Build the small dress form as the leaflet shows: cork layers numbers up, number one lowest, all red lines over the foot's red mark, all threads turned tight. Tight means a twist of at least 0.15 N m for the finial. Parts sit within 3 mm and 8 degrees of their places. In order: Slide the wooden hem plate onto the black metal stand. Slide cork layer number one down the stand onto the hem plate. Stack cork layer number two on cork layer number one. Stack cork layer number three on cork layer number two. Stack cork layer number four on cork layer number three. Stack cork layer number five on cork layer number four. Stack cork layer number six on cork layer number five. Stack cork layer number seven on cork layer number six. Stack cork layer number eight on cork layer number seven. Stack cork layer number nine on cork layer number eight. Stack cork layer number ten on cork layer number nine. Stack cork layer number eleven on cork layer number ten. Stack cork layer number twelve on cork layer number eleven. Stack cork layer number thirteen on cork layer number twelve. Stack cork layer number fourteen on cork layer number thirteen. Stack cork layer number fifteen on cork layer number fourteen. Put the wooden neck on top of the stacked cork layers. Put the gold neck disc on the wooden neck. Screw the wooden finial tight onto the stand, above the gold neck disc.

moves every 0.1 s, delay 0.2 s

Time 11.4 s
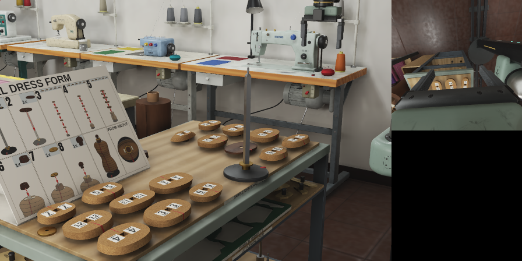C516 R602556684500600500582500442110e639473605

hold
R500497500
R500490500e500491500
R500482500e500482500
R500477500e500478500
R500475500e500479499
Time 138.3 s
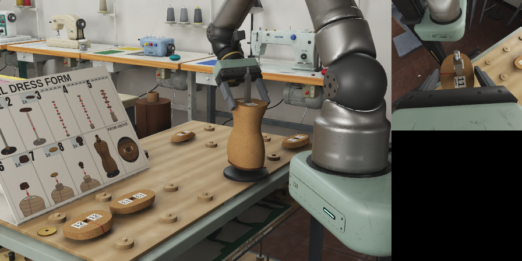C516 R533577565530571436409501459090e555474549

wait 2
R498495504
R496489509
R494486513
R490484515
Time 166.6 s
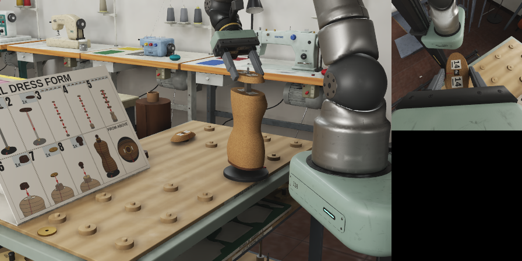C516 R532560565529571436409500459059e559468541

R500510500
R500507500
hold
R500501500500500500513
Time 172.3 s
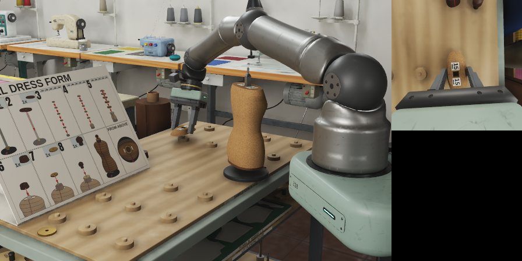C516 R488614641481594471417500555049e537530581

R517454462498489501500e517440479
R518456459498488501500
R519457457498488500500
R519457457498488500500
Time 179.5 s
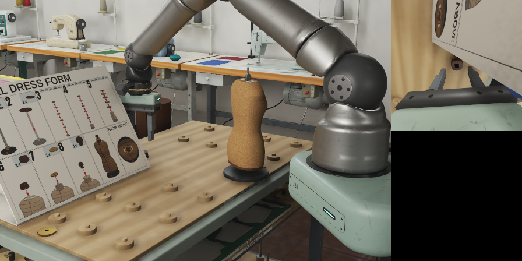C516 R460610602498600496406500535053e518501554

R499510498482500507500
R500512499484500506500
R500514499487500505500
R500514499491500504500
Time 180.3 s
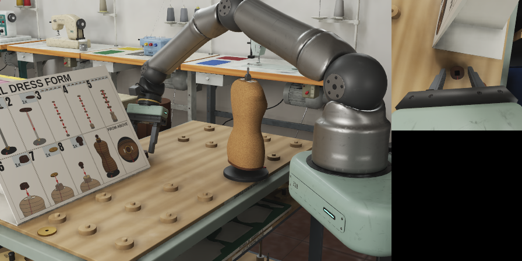C516 R460619601485589458406500535053e525521571

R500502501500500500482
hold
R500500500
hold
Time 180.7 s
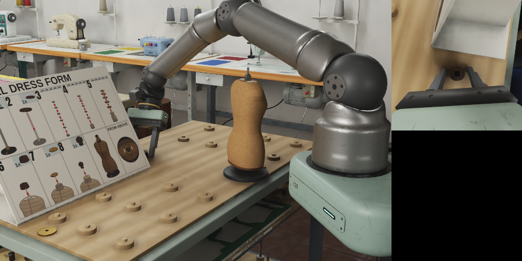C516 R460621601485589457406500535048e525523572

R500499500
R500493500500500500496
R500485500
R501473499500501500500
R504464497500502500500
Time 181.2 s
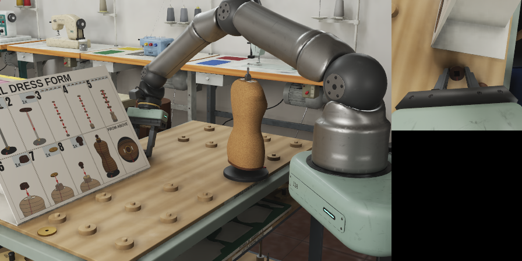C516 R460620601485589457406500534038e525522572

R514457489500505500500
R524454482499508500500
R531453478499511500500e535442480
R534455475499512500500
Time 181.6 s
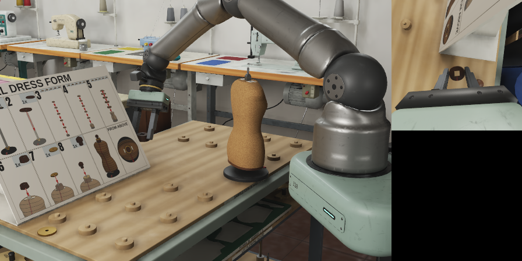C516 R462606598483589458408500538038e529508568

R535456474499512500500
R536456474499513500500
R536457474499513500500
R537457474499512500500
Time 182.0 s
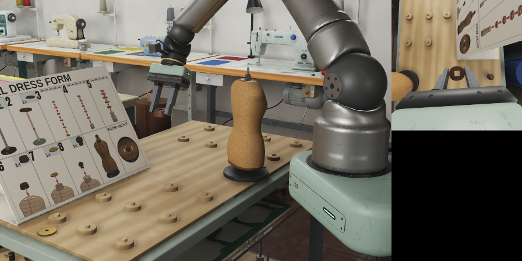C516 R477586588475589462416499554038e544484557

R537458475499513499500
R538458475499513499500
R540459475500513500500
R542462477500513500500
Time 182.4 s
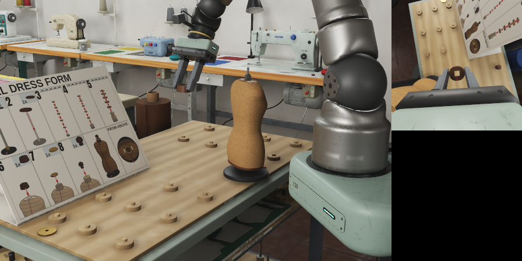C516 R493567577468589467428500570038e558465537

R546469481499514500500
R548477485499514499500
R544489491499512499500
R537499496500509499500
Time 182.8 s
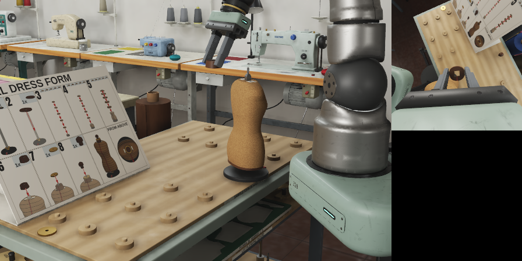C516 R512551568461589475445499583038e570456511

R526504500500506499500
R516504501500504499500
R507503501
hold
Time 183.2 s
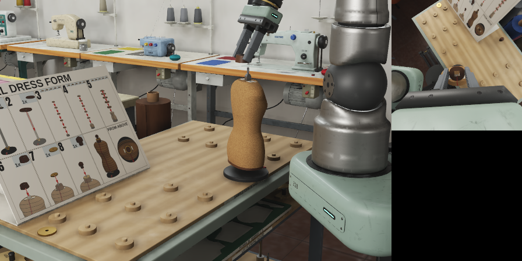C516 R528548565459589481457500590038e574455499

hold
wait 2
R501498501500501500500
R501498502500502500500
R501500503500502500500
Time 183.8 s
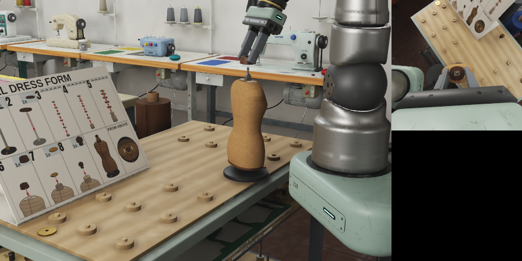C516 R529549566459589481459500591038e574455499

R501502502500502500500
hold
hold
hold
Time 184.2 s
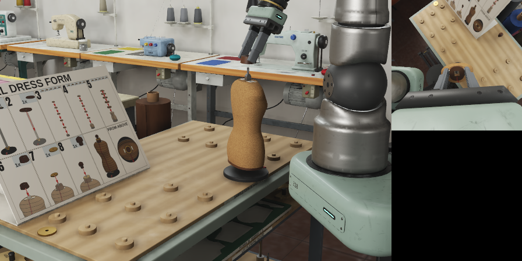C516 R530549566458589482461500592038e574455499

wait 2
R500504501
R500509501
R500513500
R500515499
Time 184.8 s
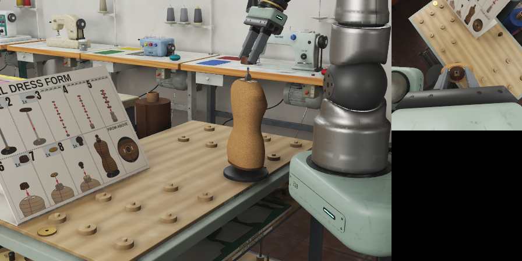C516 R530550567458589483461500592038e574455500

R500515500
R500514500
R500511500
R501508501
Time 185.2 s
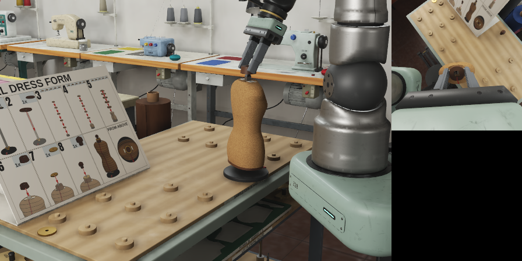C516 R530556567458589483461500592038e573455503

R501505502
R500503502501501500513
hold
hold
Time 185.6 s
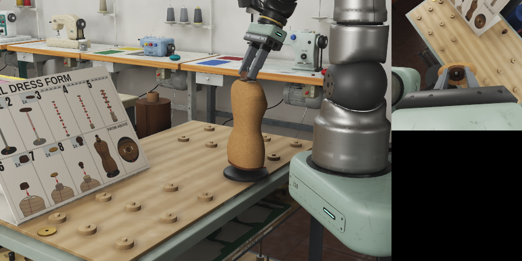C516 R530559566458589482461500592038e573455505

hold
hold
hold
R500494500
R500487499500499500500
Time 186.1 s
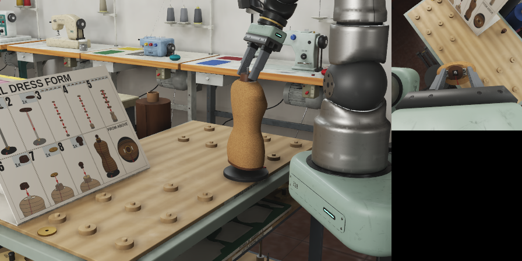C516 R530560567458589483462500592051e573455505

R499482498
R495482496500497499500
R485486490501493498500
R474492482501488498500
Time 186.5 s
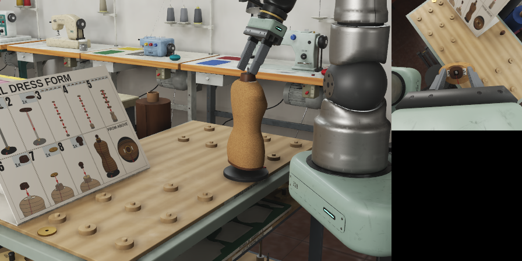C516 R530555566458589483461499592051e574455502

R465499475501484497500
R460504471502481496500
R458509469503479496500
R458512469503479497500
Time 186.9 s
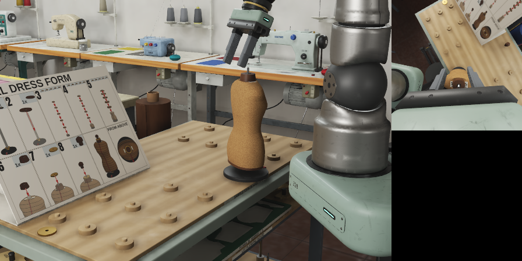C516 R520551559465591478446500584051e573455499

R460515470503479497500
R461517470504480497500
R461519470504480498500e482505522
R462521470504479498500e479507526
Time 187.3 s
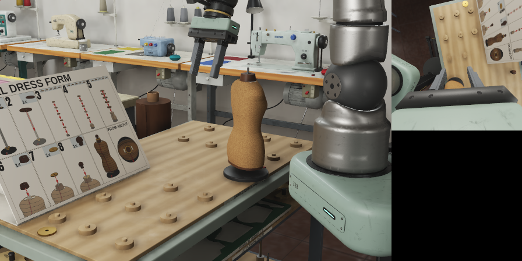C516 R502556545478594473422500563051e568455504

R463522472504480499500
R462524472505480499500
R462524472505479499500
R463525472505479499500
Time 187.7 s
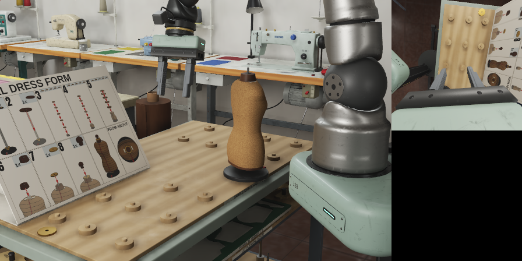C516 R485565532490596474407500536051e558458515

R463525472505480500500
R463526472505480500500
R463526473505480501500
R463526473505480501500e458524504
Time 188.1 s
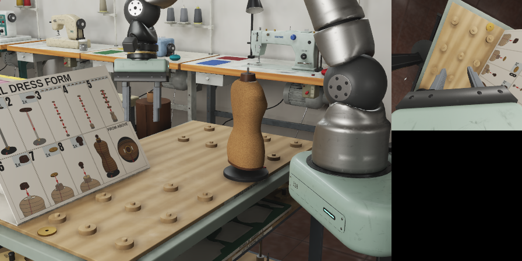C516 R468576519499598480400500504051e541465523

R463526473505480501500
R462526473505480502500
R462526472505479503500
R463526473504479503500
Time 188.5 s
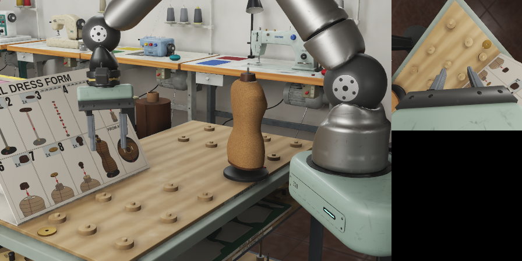C516 R452588507504599488404501474051e522476524

R463526475504481503500
R465525476504482503500
R471522479504484503500e475528488
R478519485503488502500e482523492
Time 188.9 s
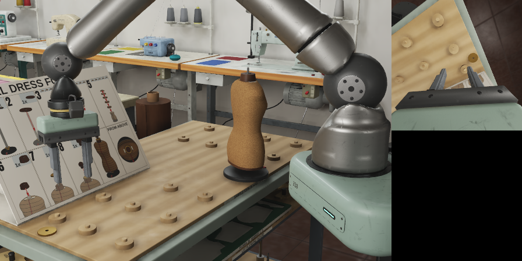C516 R436599494503600495416500445051e505489517

R486514491501493502500
R492510495500496501500
R497505499
hold
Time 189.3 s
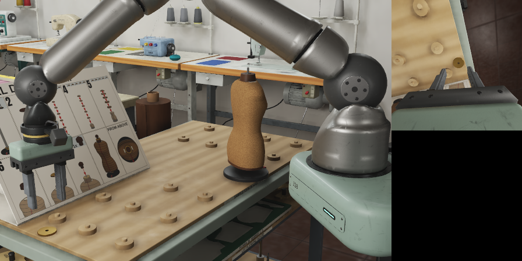C516 R426608487501600500428500431051e496499513

hold
hold
R500500500
hold
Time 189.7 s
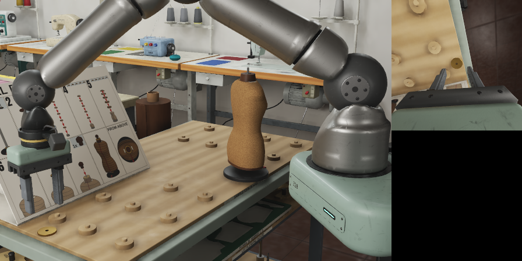C516 R425609487500600500429500430051e496501513

hold
R500505500
R500511500
R500518500
R501523499
R501521500
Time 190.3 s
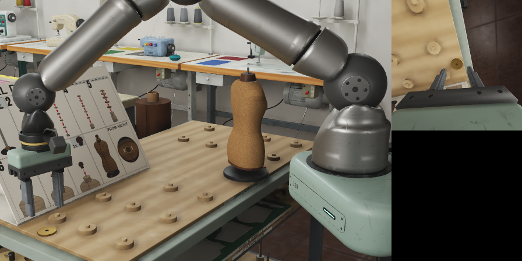C516 R425612487500600500429500430051e495502513

R500516500
R500511500
R499507500
R500504500
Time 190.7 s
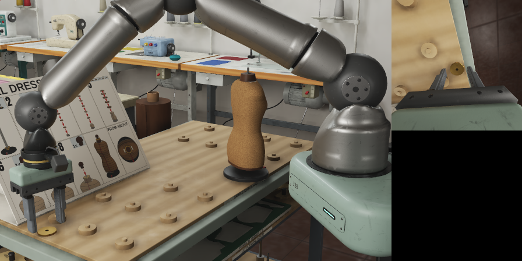C516 R425620487501600500429500430051e492506512

R500502500500500501479
R500500500
hold
hold
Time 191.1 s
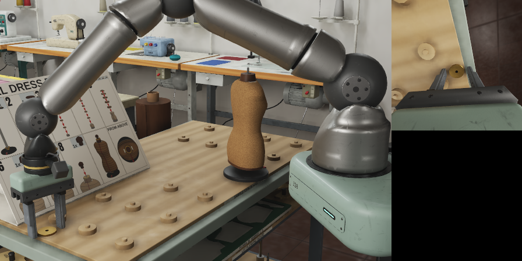C516 R425623486500600499429500430049e491507512

R500499500
R500494500500500500493
R500486500500500500504
R500475500
R502466501
